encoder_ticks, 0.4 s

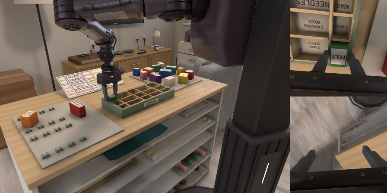R joints 91 80 -98 112 -83 -2 122, 393 -379 168, -1 0 -100, 0 100 0, 110. L joints 76 70 -99 99 -68 -9 142, 423 374 65, 1 0 -100, -42 91 0, 45. Torso joints 767. Base. Camera -489 490 467, 87 -28 -41, -31 -95 0
3087,2955,928,3324,1098,2020,3442,110,2913,2848,919,3175,1272,1951,3668,45,767,0,0,2048

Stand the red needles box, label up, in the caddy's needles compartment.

3088,2954,928,3324,1098,2020,3442,110,2965,2902,952,3217,1199,1982,3499,45,767,0,0,2048
